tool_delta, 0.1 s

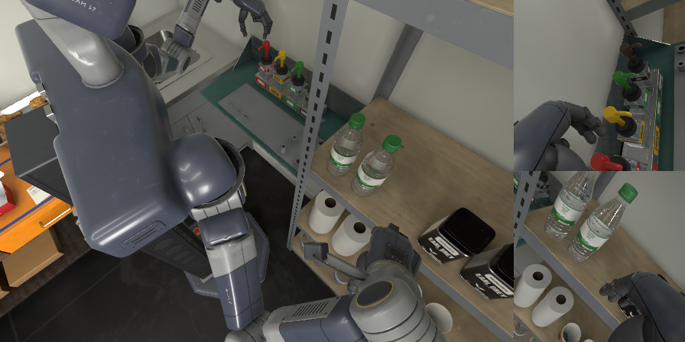R 173 518 91, 0 100 0, 58 0 81, 96, tips 15 -12 123, 21 106 124, 4 106 125, -13 107 122, -28 104 102. L -45 571 893, 0 100 1, -99 0 16, 58, tips 15 -11 124, 24 -83 126, 7 -83 125, -10 -40 66, -22 -40 58. Base. Camera 1744, -6 87 49, 100 7 0

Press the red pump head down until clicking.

R500500500 L534525488500500466502t500501500i500499500m500499500r500500500l500500500 B500500500
